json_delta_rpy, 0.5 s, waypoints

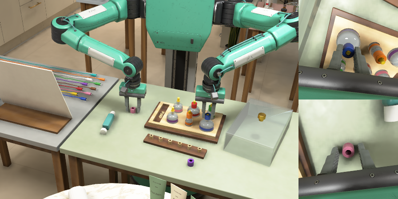R 512 -135 19, 1 0 -100, 2 -100 0, 40. L 595 196 92, 0 0 -100, 2 -100 0, 23. Base. Camera 1887 216 959, -83 -17 -53, -21 98 1

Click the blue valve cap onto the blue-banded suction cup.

{"right": {"position": {"x": -0.5, "y": -0.1, "z": 0.4}}, "left": {"position": {"x": -0.5, "y": -0.3, "z": -20.9}, "rotation": {"roll": 0.0, "pitch": -0.1, "yaw": 0.0}, "grip": 0.09}}
